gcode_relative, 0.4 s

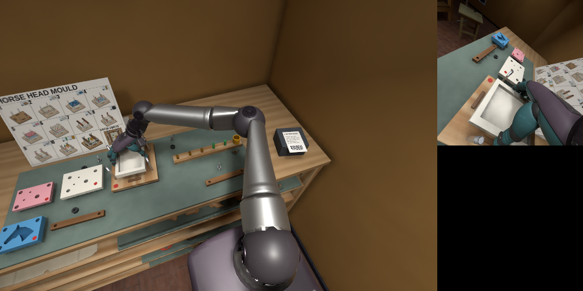R 560 317 86, -2 0 -100, 3 100 0, 96, tips 15 -13 122, 21 109 122, 4 108 125, -12 108 121, -28 101 104. Base. Camera 15 130 751, 59 -20 -78, -32 -95 0

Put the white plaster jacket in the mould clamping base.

G91 G1 X-0.3 Y0.1 Z-10.9 A0.0 B0.0 C0.0 S90.9
